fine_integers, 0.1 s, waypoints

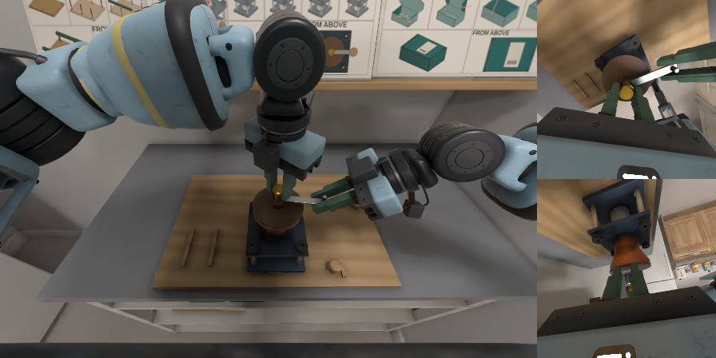R 403 -97 1056, 7 77 -64, -100 9 0, 17. L 409 -20 1089, 0 0 -100, -66 -75 0, 25. Base. Head 0 46. Camera 178 0 1350, 70 0 -72, 0 -100 0
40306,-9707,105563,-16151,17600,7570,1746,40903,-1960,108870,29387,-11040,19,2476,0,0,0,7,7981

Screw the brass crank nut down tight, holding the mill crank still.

40321,-9692,105597,-16260,17612,7554,1746,40863,-1934,108926,31145,-3957,35,3084,-4,-7,0,7,7959
